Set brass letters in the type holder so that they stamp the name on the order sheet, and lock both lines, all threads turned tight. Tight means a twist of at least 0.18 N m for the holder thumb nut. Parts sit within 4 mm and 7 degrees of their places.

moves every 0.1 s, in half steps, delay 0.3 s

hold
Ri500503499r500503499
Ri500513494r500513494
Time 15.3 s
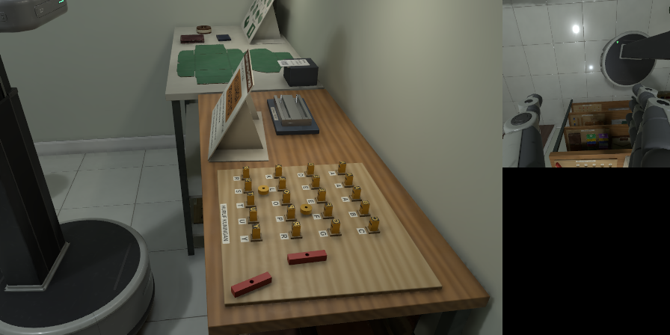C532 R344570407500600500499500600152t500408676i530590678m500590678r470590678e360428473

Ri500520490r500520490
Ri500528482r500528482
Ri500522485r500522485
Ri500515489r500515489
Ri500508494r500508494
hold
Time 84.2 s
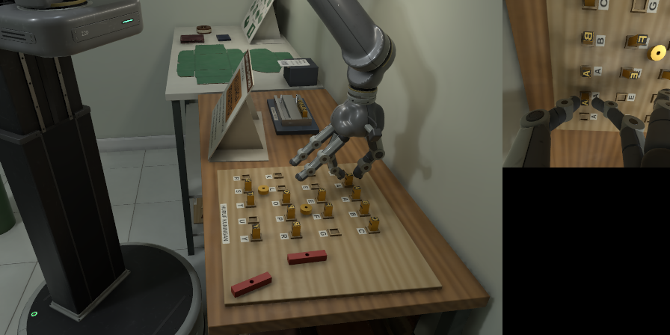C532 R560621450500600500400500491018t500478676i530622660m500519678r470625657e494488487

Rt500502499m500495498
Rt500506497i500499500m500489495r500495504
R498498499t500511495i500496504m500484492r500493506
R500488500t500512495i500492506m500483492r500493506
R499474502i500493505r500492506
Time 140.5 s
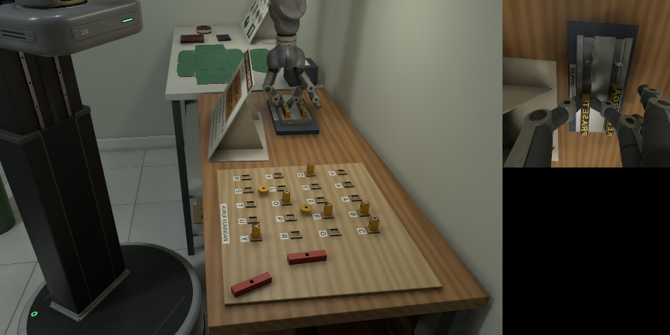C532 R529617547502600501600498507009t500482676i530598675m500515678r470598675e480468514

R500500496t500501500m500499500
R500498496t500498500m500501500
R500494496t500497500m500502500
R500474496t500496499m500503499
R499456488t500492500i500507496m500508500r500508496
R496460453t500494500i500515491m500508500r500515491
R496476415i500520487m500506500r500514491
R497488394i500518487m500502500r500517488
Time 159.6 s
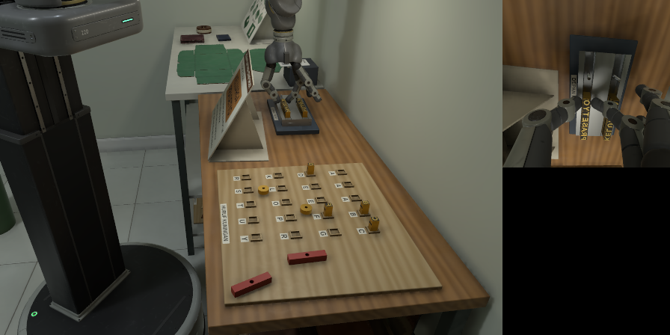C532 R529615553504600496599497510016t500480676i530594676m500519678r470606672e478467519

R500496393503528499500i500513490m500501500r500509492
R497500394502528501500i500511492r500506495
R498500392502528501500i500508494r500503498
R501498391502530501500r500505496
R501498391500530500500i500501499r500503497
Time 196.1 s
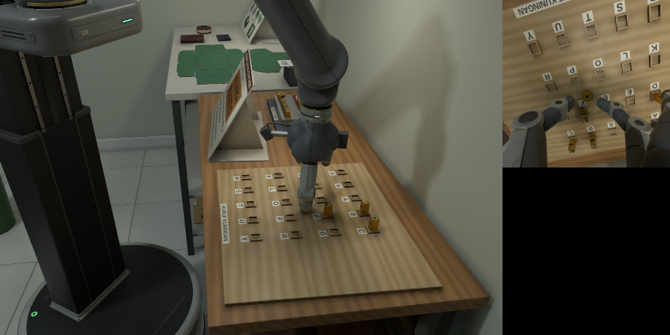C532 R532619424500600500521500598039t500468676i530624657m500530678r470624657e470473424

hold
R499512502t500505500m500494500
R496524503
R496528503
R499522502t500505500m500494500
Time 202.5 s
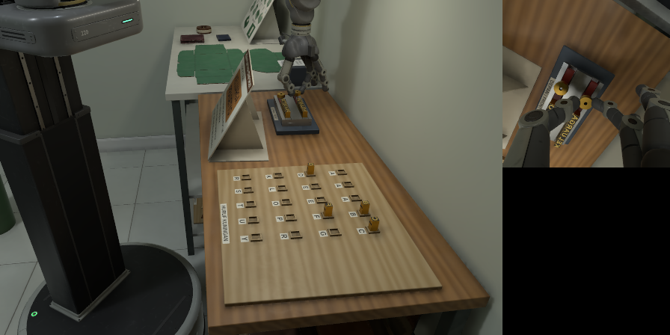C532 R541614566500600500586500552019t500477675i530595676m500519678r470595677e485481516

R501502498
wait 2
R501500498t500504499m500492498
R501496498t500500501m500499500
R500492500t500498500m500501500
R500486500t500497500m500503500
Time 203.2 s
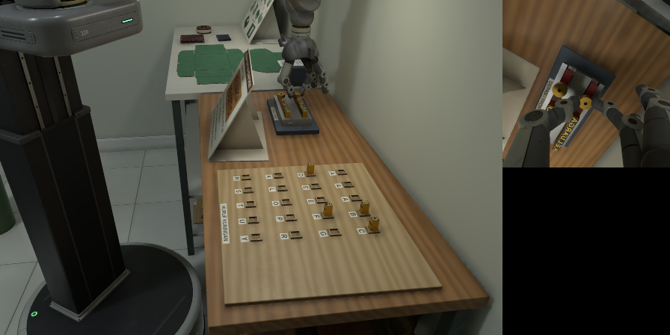C532 R541615566500600500586500552019t500477675i530595676m500519678r470595677e485482516

R497482501500504500500t500496499m500504499
R495482502500510500500t500492500i500508496m500510500r500509496
R491488504499516502500t500484500i500517491m500517499r500517491
R489492508499520502500t500477501i500523486m500523500r500521487
R487496509500524500500t500480500i500519487m500520499r500517488
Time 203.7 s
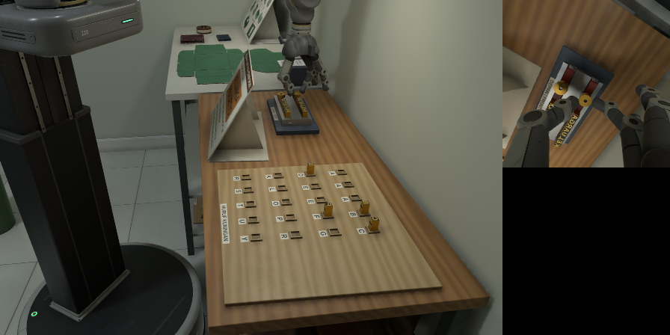C532 R541613566500600500586500551024t500474675i530595676m500522679r470595677e484480516

R487496509500526500500t500487500m500513500r500514489
R485498508500528500500i500508493r500509492
R487500509500526500500r500506495
R487502509500524500500i500504497
R487502507500522500500i500502498r500502498
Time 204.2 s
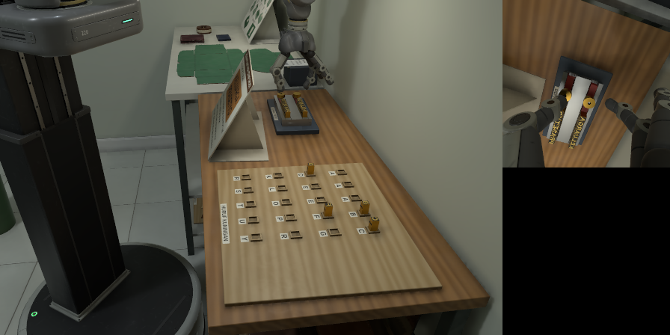C532 R538611568500600500595500532072t500451676i530619662m500547678r470618663e482477518

R490504506500518500500
R494506504500512500500
R497516501500506500500
R500524500
R500524500
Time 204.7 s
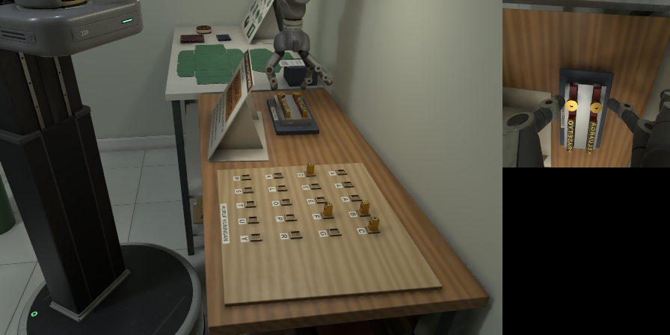C532 R535611570500600500599500510076t500449676i530624657m500548678r470624657e480476522

R496518500
R481508497
R468502488
R479500456
R502500429
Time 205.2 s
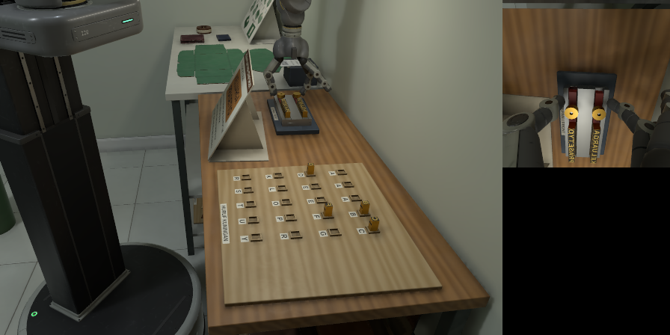C532 R534617570500600500600500508076t500449676i530624657m500548678r470624657e481479523

R537502436m500492499
R557500480m500486499
R544500542m500495500
R507502575m500499500
R464496567t500506500e486498529
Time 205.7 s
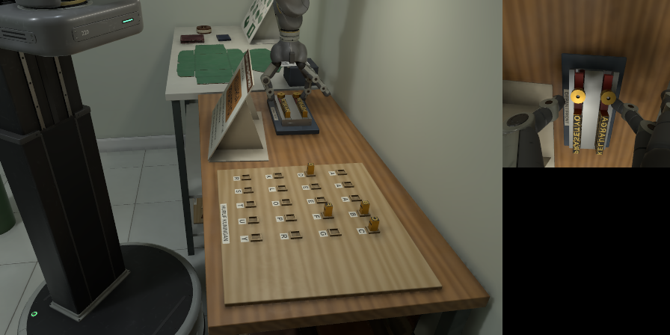C532 R534617560500600500600500509080t500449676i530624657m500552678r470624657e482475517

R445496520t500512500m500501500e482464509
R456500458t500506500
R494496423t500502500
R538500434
R559500481m500486500
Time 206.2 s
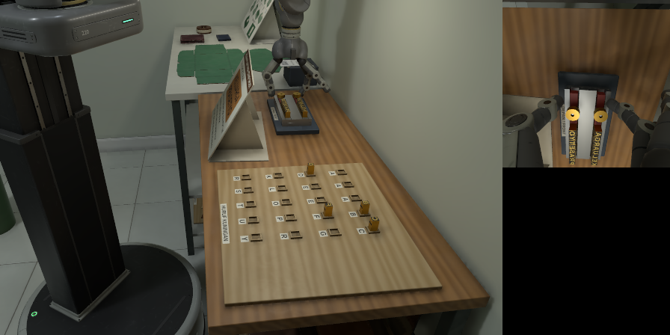C532 R532617570500600499600500508077t500448676i530624657m500548678r470624657e481478522

R544500542m500495500
R505502574m500499500
R464498567
R444498523t500512500
R455500460t500506500
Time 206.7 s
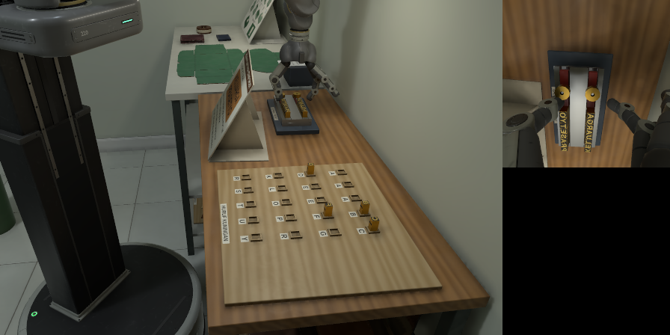C532 R539617561499600499600501508080t500444676i530624657m500548678r470625657e484480517

R494496423t500502500
R540502433
R558502478t500499500m500486500
R542498541m500495500
R505500574m500499500
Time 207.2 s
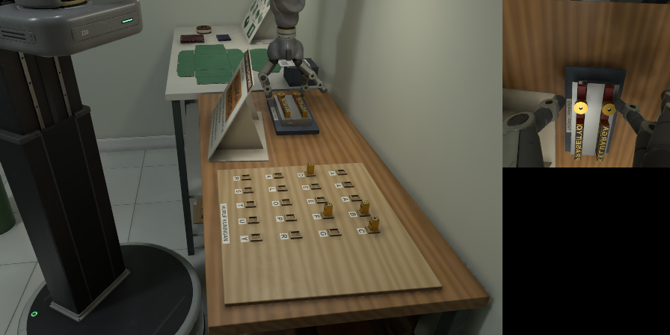C532 R531617564501600500600499510087t500450676i530624657m500560678r470625657e481474519

R467498566t500506500
R445498520t500512500
R456500458t500506500
R494496423t500502500
R538502434
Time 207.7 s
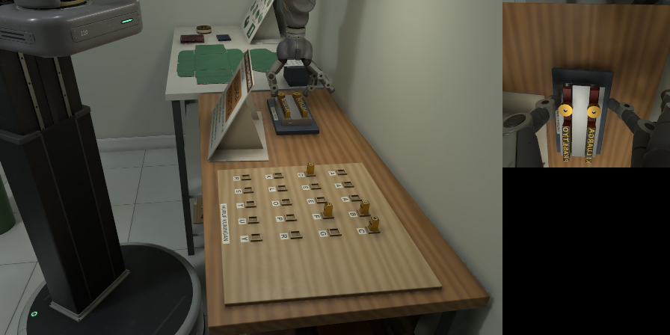C532 R536617570499600500600501509080t500445676i530624657m500548678r470625657e482481522

R558502482t500499500m500486500
R544500542m500495500
R505500574m500499500
R465496565t500506500
R445498521t500512500
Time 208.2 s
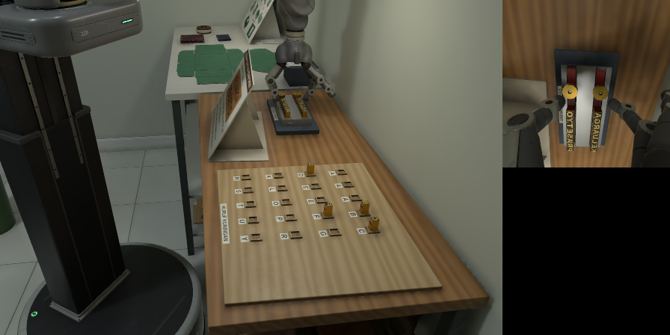C532 R538617560500600500600500508076t500450676i530624657m500549678r470625657e483478516

R456500458t500506500
R494496423t500502500e510468454
R538502434
R559502481t500499500m500486500
R544500542m500495500
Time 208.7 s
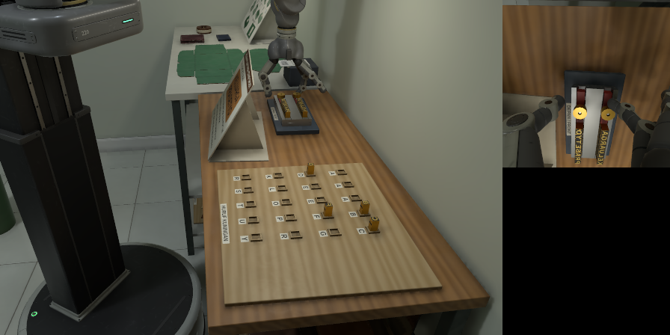C532 R530617568501600500600499509082t500450676i530624657m500554678r470625657e480476522

R505500574m500499500
R464496567t500506500
R444498523t500512500
R455500460t500506500
R494496423t500502500
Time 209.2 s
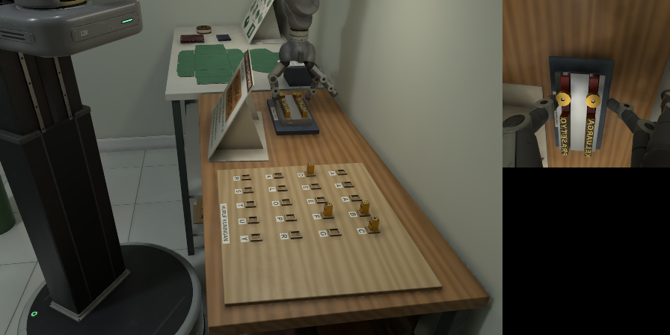C532 R538617566498600500600502509085t500439676i530624657m500548678r470625657e483482519

R539502432
R560502479t500499500m500486500
R544498542m500495500
R507500575m500499500
R483498570t500506500
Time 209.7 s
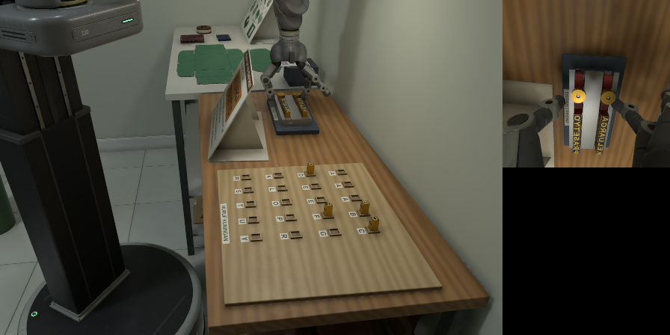C532 R534617560500600500600500509080t500450676i530624657m500553678r470625657e482475516

R475498532t500512500
R477500502
R492496494t500502500
hold
hold
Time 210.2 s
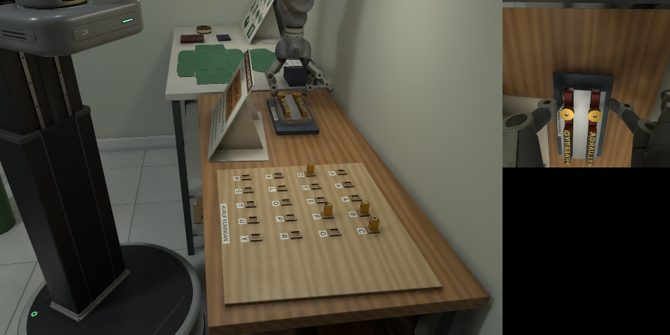C532 R535617571499600499600501508078t500448676i530624657m500548678r470625657e481481522

hold
hold
hold
hold
hold
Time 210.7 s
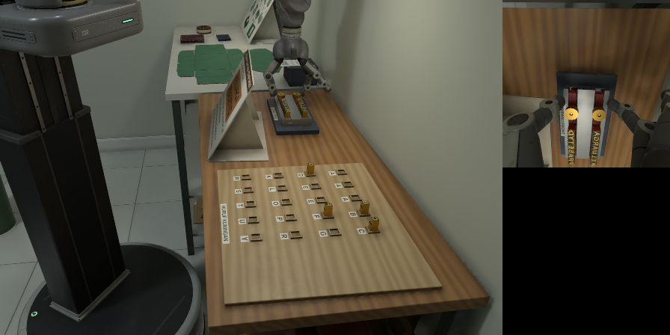C532 R534617570500600500600500508075t500450676i530624657m500548678r470625657e481480522

hold
R482498496
R468498488
R479498458
R503500428
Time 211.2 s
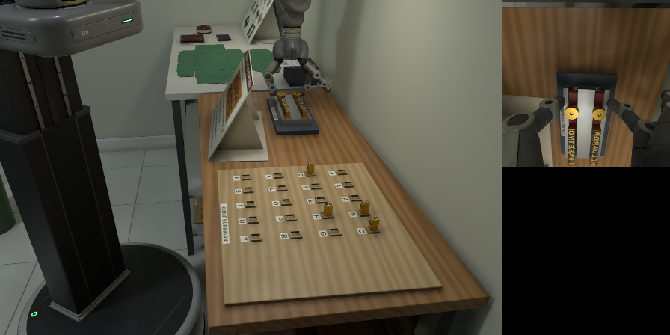C532 R534617570500600500600500508075t500450676i530624657m500548678r470625657e481480522

R538502434m500491500
R557500480m500486500
R544500542m500495500
R507502575m500499500
R464496567m500501500
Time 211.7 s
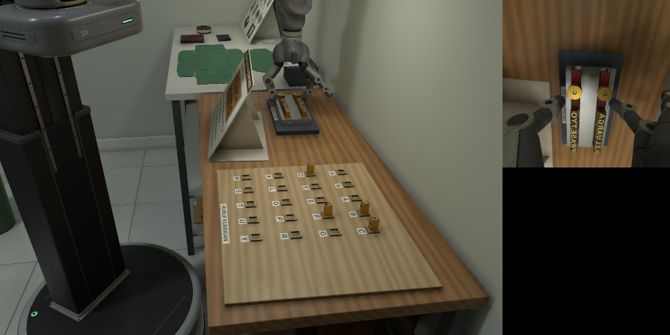C532 R535617559500600500600500508077t500450676i530624657m500550678r470625657e482475517

R444496523t500512500
R455500460t500506500e496458478
R497496422t500502500
R540502430
R558502478t500499500m500486499
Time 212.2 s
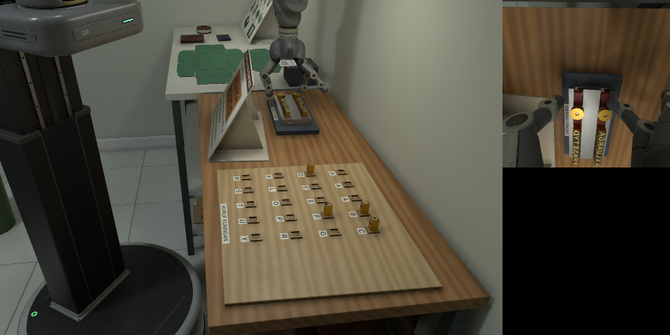C532 R530617569500600500600500509077t500449676i530624657m500549678r470625657e481478522

R544498542m500495500
R506500577m500499500
R464498567t500505500
R444498523t500512500m500501500
R455500460t500506500
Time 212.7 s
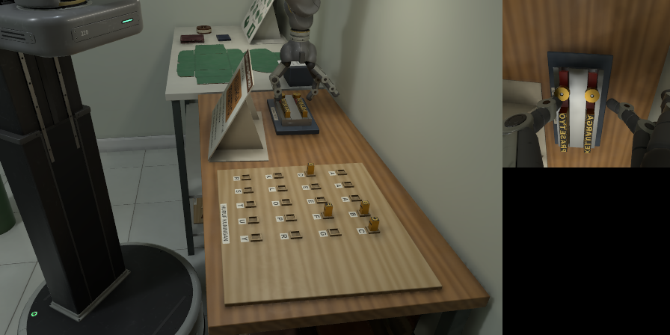C532 R538617563498600499600502509084t500440676i530624657m500547678r470625657e484480517

R494496423t500502500
R538500434
R559500481m500486500
R544500542m500495500
R505502574m500499500
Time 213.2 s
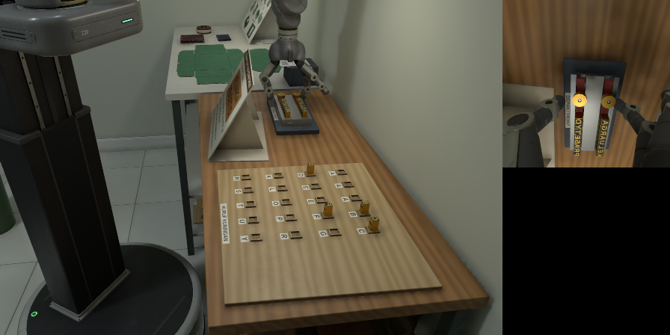C532 R532617561500600500600500509083t500450676i530624657m500556678r470625657e481474518

R464496567
R445498524t500512500
R455500460t500505500
R494496423
R539500432
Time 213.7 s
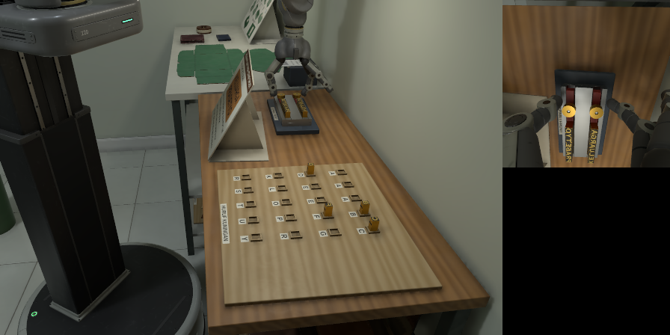C532 R534617570499600499600501509078t500447676i530624657m500548678r470625657e482480521

R557502480m500486500
R544500542m500495500
R504502576t500499500m500499500
R464496567t500505500
R445496524t500512500
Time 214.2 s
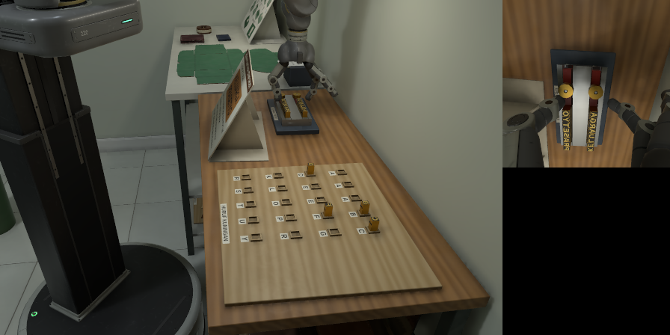C532 R539617560499600500600501508077t500448676i530624657m500548678r470625657e484478516

R457500461t500506500
R494496423t500502500
R539500432
R558502478t500499500m500486500
R542500541m500495500e512546511
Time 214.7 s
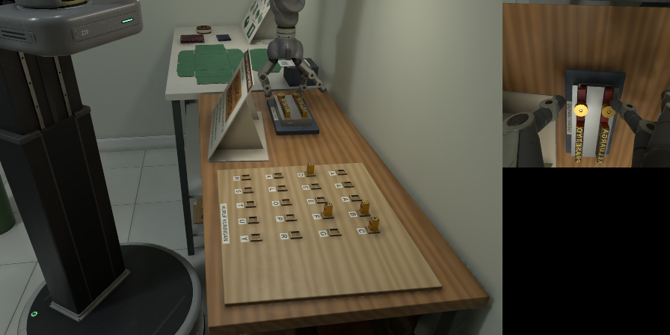C532 R530616567501600500600499510086t500450676i530624657m500559678r470625657e480476521

R505502574m500499500e496534534
R465498565t500505500
R445498521t500511500
R458500459
R497496422t500502500
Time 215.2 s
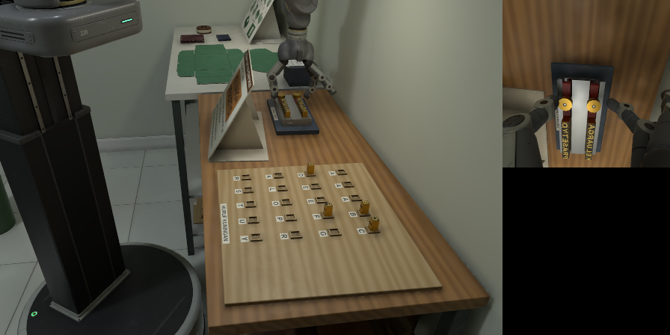C532 R537617569499600500600501509083t500442676i530624657m500548678r470625657e484482519

R539500432
R556500481m500487500
R543500544m500495500
R505502574m500499500
R465498565
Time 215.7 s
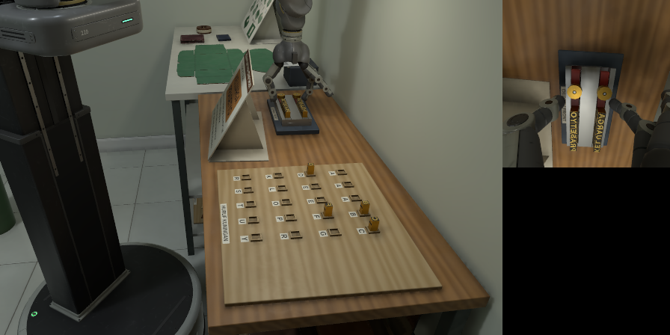C532 R536617559500600500600500508078t500450676i530624657m500551678r470625657e483475516

R445498521t500512500
R455500460t500506500
R496496424t500502500
R539500432
R557500480t500499500m500486499
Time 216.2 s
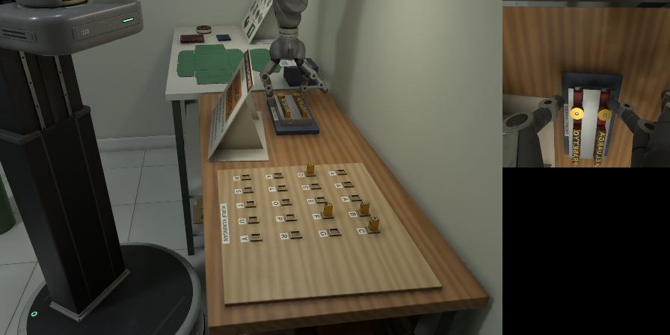C532 R530617569500600500600500509078t500449676i530624657m500550678r470625657e481478522

R543500544m500495500
R504502576m500499500
R464498567t500505500
R446496522t500511500
R456500458
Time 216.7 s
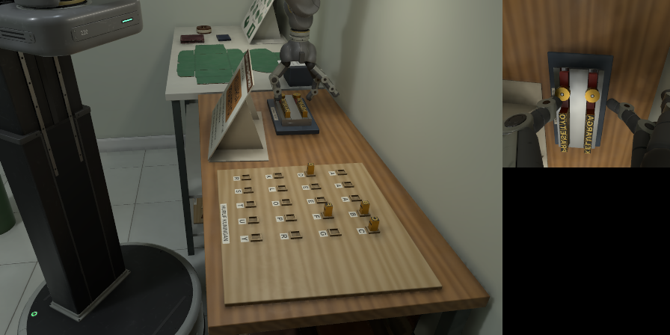C532 R538617563498600499600502508084t500441676i530624657m500547678r470625657e484480517

R494496423t500502500
R538500434
R558500482m500486500
R541500543m500495500
R507502575m500499500
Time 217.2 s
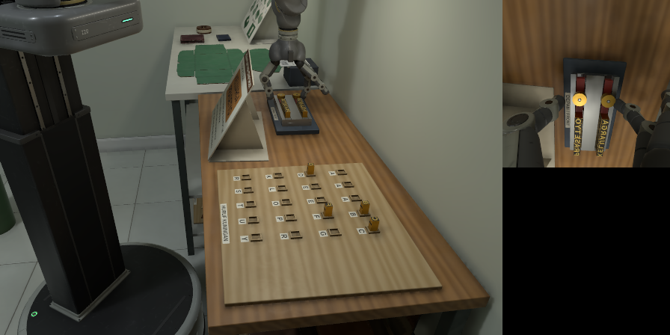C532 R532617561500600500600500509083t500450676i530624657m500555678r470625657e481474518

R484498568
R477498533t500512500
R477500502
Rt500502500
hold
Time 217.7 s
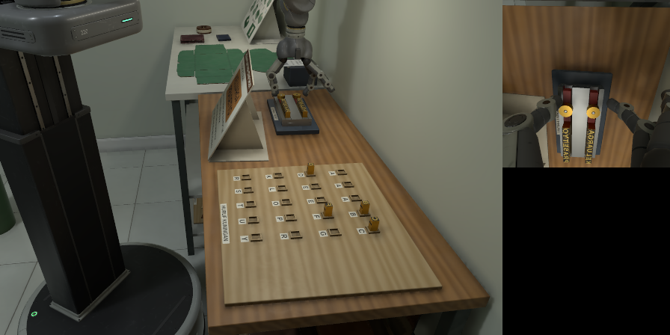C532 R536617571499600499600501508078t500446676i530624657m500548678r470625657e482482521

Rt500499500
hold
hold
R482500495e499490493
R468500488
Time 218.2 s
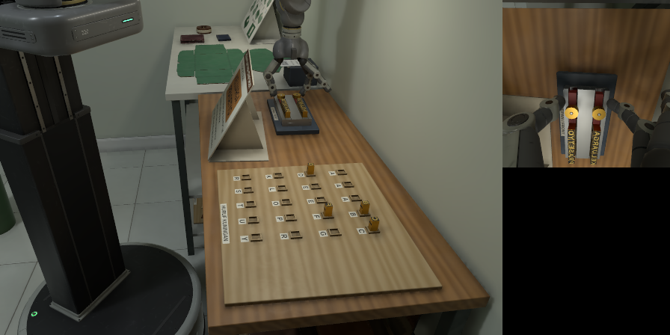C532 R534617570500600500600500508075t500450676i530624657m500548678r470625657e481479522

R479498456
R503498428
R538502434
R557500480m500486500
R544500542m500495500
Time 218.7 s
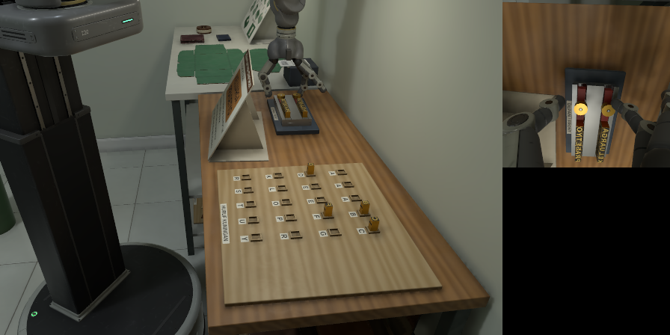C532 R531617566501600500600499509087t500450676i530624657m500560678r470625657e481476520

R506502577m500499500
R464496567
R445496521t500512500
R456500458t500506500
R496498424t500502500
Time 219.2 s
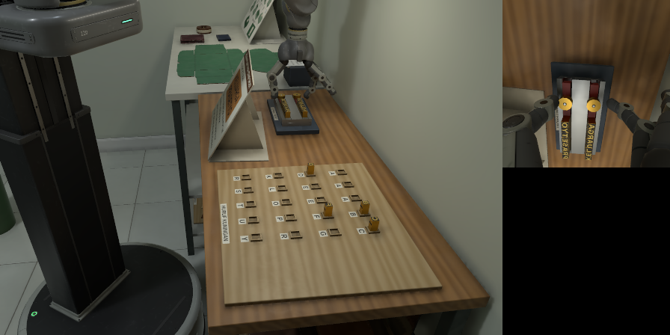C532 R537617569499600500600501509082t500442676i530624657m500548678r470625657e484482519

R539502432
R558502478t500499500m500486500
R544498542m500495500
R504500576m500499500
R463496569t500505500
